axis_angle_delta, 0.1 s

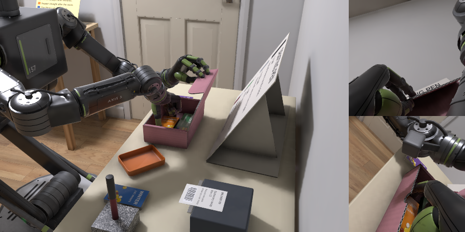R 539 3 15, 14 2 -99, -1 100 2, 96, tips 15 -11 123, 24 106 124, 6 106 125, -10 40 66, -21 39 60. L 645 41 175, 90 -41 -10, -11 1 -99, 0, tips 13 -40 123, 25 -53 126, 1 -57 126, -10 -43 56, -22 -41 51. Base. Camera 858 -855 561, -28 82 -49, 95 31 -2

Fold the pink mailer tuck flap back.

right position: 0.0 0.0 -0.2; rotation: -0.86 0.49 -0.16 0.4; thumb: 0.0 0.0 0.1; index: 0.0 0.0 0.0; middle: 0.0 -0.3 0.1; ring: 0.0 0.0 0.0; little: 0.0 0.0 0.0
left position: -0.1 -0.1 -0.2; rotation: 0.05 1.00 -0.06 3.2; thumb: 0.4 -1.8 -0.7; index: -0.4 1.2 -0.5; middle: 0.5 1.5 -0.6; ring: 0.0 0.0 0.0; little: 0.0 0.0 0.0
base: 0.0 0.0 0.0
